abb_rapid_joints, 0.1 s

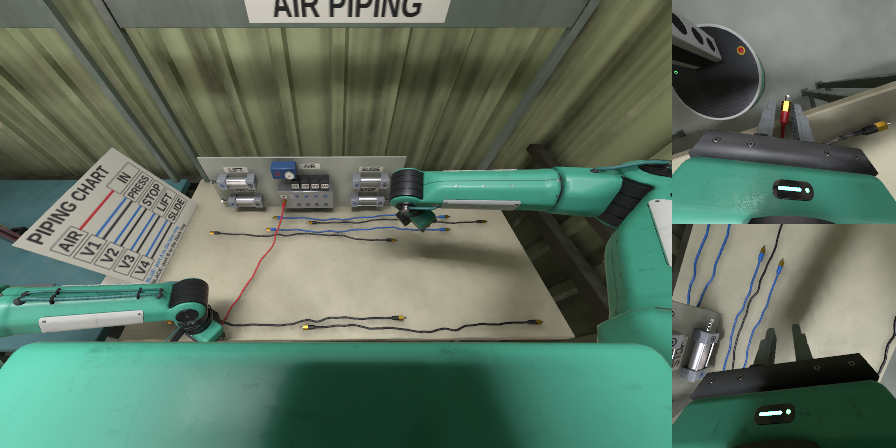R joints 83 42 -101 117 -122 101 -42, 529 -241 166, 24 -43 -87, -87 -49 1, 24. L joints 59 72 -112 133 58 -76 -138, 224 349 7, -30 15 -94, 46 89 -1, 24. Torso joints 769. Base. Head 0 53. Camera 129 1 691, 60 0 -80, 0 -100 0
T_ROB_R: MoveAbsJ [83.1,41.6,-101.4,117.4,-121.7,100.9,-42.0], vmax, fine, tool0;
T_ROB_R: g_MoveTo 24.4;
T_ROB_L: MoveAbsJ [59.1,71.9,-112.5,132.6,58.4,-75.9,-137.9], vmax, fine, tool0;
T_ROB_L: g_MoveTo 23.6;
Set_torso [768.7];
Set_base [0.0,0.0,0.0];
Set_head [0.1,53.0];

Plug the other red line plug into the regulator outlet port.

T_ROB_L: MoveAbsJ [59.2,72.0,-112.4,132.5,58.6,-75.9,-138.1], vmax, fine, tool0;
T_ROB_L: g_MoveTo 0.0;
